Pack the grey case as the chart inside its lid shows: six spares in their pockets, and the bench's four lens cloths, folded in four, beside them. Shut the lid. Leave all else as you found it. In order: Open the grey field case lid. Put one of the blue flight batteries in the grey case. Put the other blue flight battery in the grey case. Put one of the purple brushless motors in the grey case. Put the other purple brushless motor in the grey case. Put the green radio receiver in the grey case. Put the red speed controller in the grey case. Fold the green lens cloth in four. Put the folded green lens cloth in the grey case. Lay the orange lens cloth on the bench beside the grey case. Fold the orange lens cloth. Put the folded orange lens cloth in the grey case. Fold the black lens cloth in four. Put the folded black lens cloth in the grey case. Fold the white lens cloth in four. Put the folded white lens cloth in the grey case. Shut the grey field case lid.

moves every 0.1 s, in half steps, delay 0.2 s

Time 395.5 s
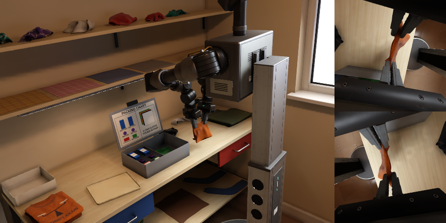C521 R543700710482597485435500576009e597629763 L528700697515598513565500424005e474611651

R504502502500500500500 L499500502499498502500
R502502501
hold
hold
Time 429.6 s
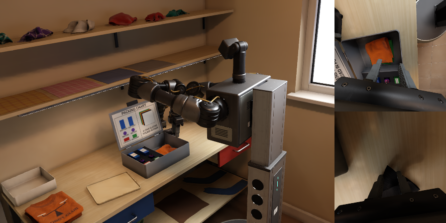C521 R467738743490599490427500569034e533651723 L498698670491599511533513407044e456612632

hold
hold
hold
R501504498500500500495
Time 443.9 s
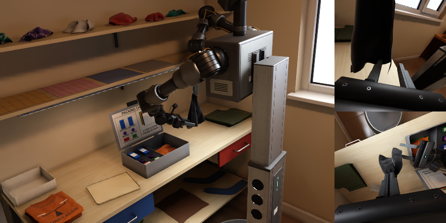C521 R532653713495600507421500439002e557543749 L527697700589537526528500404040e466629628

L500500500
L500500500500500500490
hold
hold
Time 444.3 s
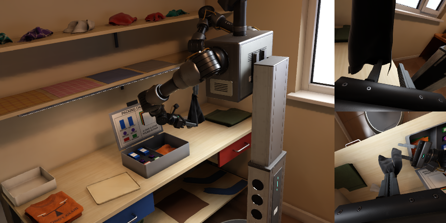C521 R532653713495600507421500439002e557543749 L527697700589537525527501404040e468629629

hold
L500500500500500500490
hold
hold
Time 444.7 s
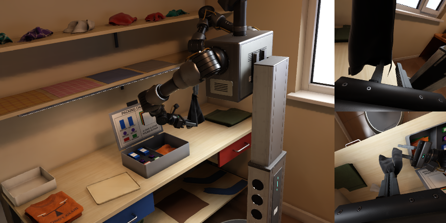C521 R532653713495600507421500439002e557543749 L528697700589537525527500404023e468629629

hold
L500500500500500500491
hold
hold
hold
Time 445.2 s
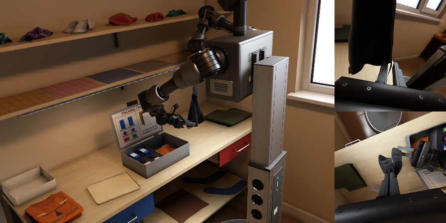C521 R532653713495600507421500439002e557543749 L528697701589537525527500404011e468629629

L500498500500500500489
hold
hold
hold
hold
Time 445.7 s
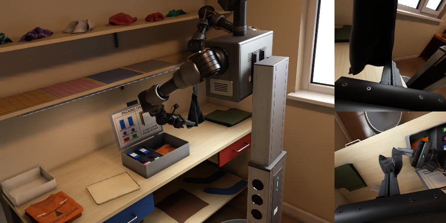C521 R532653713495600507421500439002e557543749 L527697701589537525527500404002e468629629

hold
hold
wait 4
B500500495
B500500482
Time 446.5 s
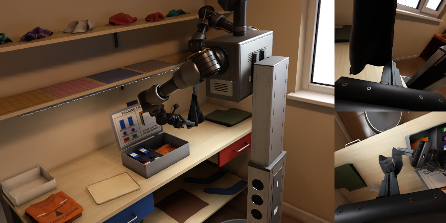C521 R532653713495600507421500439002e557543749 L527697701589537525527500404002e468629629

L502500501 B500500464
L506500502 B500500449
R507500505 B500500438
B500500434
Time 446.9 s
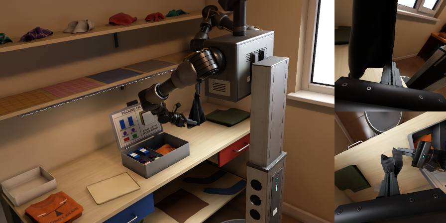C521 R538653717496600507416500445002e563543751 L533697704591537519520501402002e468629636

L502500501500502500500 B500500436
B500500443
B500500455
B500500470
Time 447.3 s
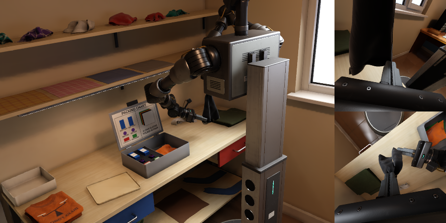C521 R558654726497600508407500462002e588543754 L550697715593537500500500400002e473629659

R496500498
R494500498 L496500498
hold
hold
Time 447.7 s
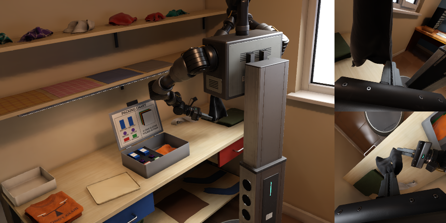C521 R565654728497600508405500469002e601543754 L557697718592537493492500400002e477629671

hold
R504500502
hold
hold
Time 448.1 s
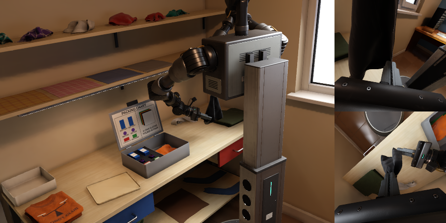C521 R564653727497600508405500469002e600544753 L556697717593537494493500400002e476629670

hold
hold
hold
hold
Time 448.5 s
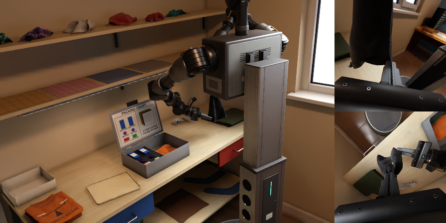C521 R564654728497600508405500469002e600544754 L556697717593537494493500400002e476629670

R507504499500490500500 L497502488495494511500
R510508496498478499500 L490502476493486521500
R514512493498474499500 L485500468491482527500
R515512491499474497500 L486498466491484527500
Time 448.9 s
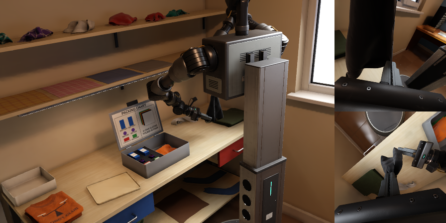C521 R565654728497600508407500464002e600544754 L556697716591542495496498400002e475629669

R517512492499474497500 L487496464491484527500
R518512493498474499500 L486494466491484527500
R518514493498474499500 L487492464489484526500
R518516493499474497500 L487490464489484526500
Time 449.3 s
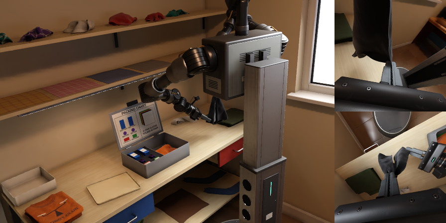C521 R568657726497600506415501447002e601546755 L553697709581558503509492401002e465628661

R519516491499474497500 L487486464491484527500
R519516491498474499500 L486484461491484527500
R521516492498474499500e503512503 L490480463491484527500
R521516492498474499500e501514503 L491478466489484526500
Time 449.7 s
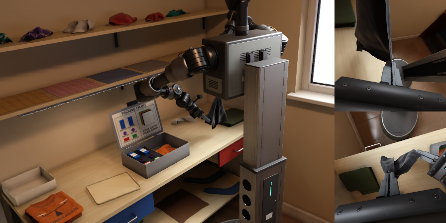C521 R572660724498600504427501432002e603550757 L550694701568573507523488403002e459625656

R521516492501474498500e508526512 L494474467489484526500
R521516492499474497500e518540519 L494472469491484527500
R521516492498474499500 L495470470491484527500
R521516492498474499500 L498470473489482526500
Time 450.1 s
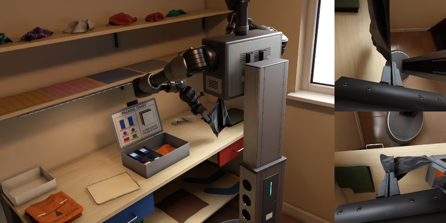C521 R576663723498600503441501419002e604553759 L548689694552585509537487408002e458620659

R521516492499474497500 L500470474489482526500
R520514493499474497500 L501466477490484528500e556438583
R520514493501474498500 L502466479490484528500e568420590
R520514493501474498500 L505468483488482528500e577408589
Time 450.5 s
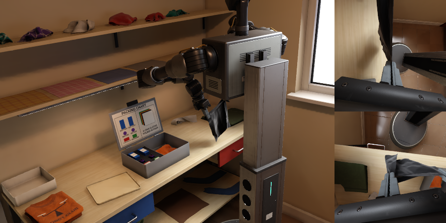C521 R581667721498600501457501410002e606560761 L548683688534593509550489414002e463612670

R519512495499474497500 L504470484488482528500e589404581
R518512494499474497500 L506468485488484528500e598402572
R517512496499474497500 L505470487488484528500e599408558
R517510496501476498500 L505474489491484527500e596416545
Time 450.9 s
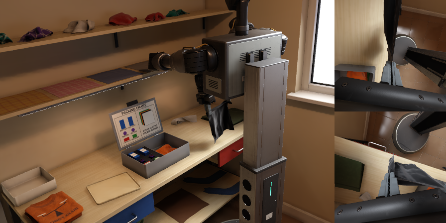C521 R584670719499600500475500403002e607563762 L549676685515599505562495421002e479594688

R511506500501484498500 L503484493495488517500e561450526
Le520484509
R501500503
L495500496
